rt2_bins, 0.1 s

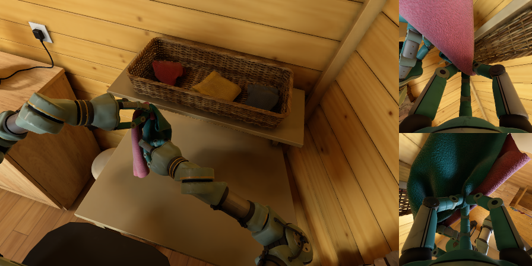R 475 58 277, 46 80 -38, -87 50 0, 3, tips 0 -12 143, 7 4 142, -8 3 141. L 518 74 379, 69 -58 -44, 61 79 -7, 2, tips 0 13 146, 4 -2 146, -8 -4 150. Base. Camera 118 -174 874, 60 13 -79, 29 -95 7

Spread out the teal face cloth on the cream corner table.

0 128 128 128 128 128 128 207 128 128 128 128 128 128 128 128 128 128 128 128 128 128 128 162 128 128 128 128 128 128 128 128 128 128 128 128
